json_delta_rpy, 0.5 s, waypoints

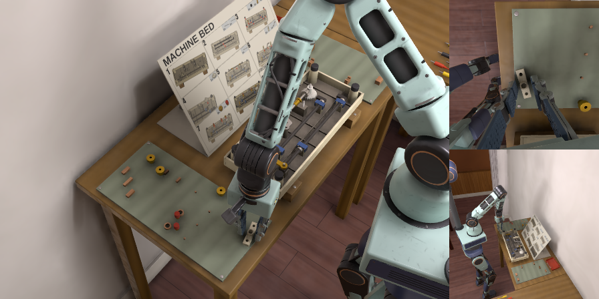R 345 105 26, 1 0 -100, 100 1 1, 29. Base. Camera 160 663 1093, 25 -56 -79, -92 -40 -1

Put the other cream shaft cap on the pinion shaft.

{"arm": {"position": {"x": 0.0, "y": -0.7, "z": 0.9}, "rotation": {"roll": -0.1, "pitch": -0.1, "yaw": 0.2}}, "base": {"forward": -0.2, "left": -0.2, "turn_left": 0.0}}
